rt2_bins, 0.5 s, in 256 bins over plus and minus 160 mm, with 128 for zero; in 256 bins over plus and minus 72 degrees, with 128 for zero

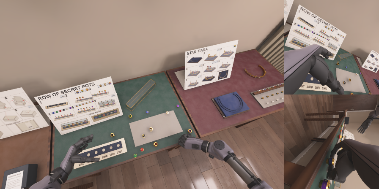R 320 -326 14, 79 0 -61, 0 100 0, 9, tips 14 28 108, 22 61 110, 5 43 67, -11 40 59, -27 38 55. L 369 170 237, 9 -90 -43, -95 -20 22, 96, tips 15 12 123, 26 -105 124, 5 -106 125, -16 -106 122, -40 -102 103. Base. Head -17 60. Camera 223 -20 877, 47 -15 -87, -30 -96 0

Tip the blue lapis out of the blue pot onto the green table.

0 128 128 145 128 128 128 255 128 128 128 128 128 128 128 128 126 128 129 126 128 129 126 128 128 128 128 128 128 0 128 128 128 128 128 128 128 128 128 128 128 128 128 128 128 128 128 128 128 128
